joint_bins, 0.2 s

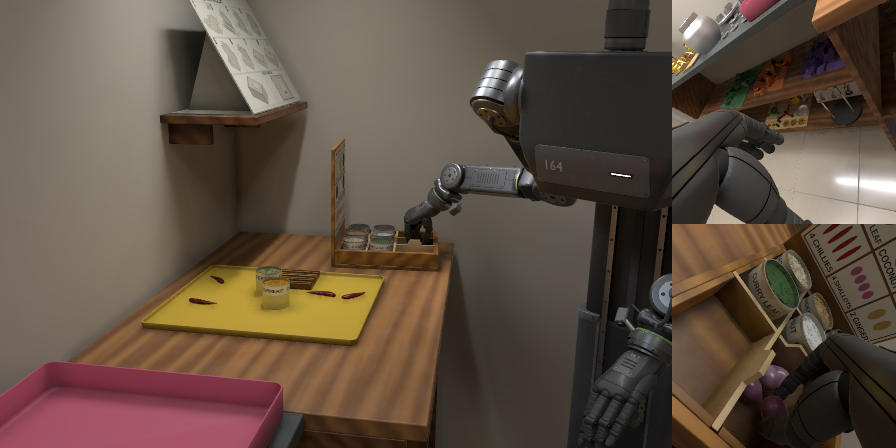R joints -53 -1 86 88 72 -50 -55, -155 -618 40, -19 -17 -97, 67 -74 0, 10, tips 13 22 105, 13 52 106, 6 37 55, -8 35 49, -18 35 44. L joints -7 54 -58 135 -16 -67 68, 267 150 4, 0 0 -100, -98 18 0, 81, tips 13 10 103, 18 -89 104, 3 -90 105, -11 -90 102, -24 -88 86. Torso joints 832. Base. Camera 1141 583 521, -63 -74 -24, -76 65 0

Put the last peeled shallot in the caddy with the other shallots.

130 128 130 128 127 126 128 0 128 128 128 128 128 128 128 128 128 128 128 128 128 128 128 128 128 128 129 128 128 128 255 128 128 128 128 128 128 128 128 128 128 128 128 128 128 128 127 128 128 128
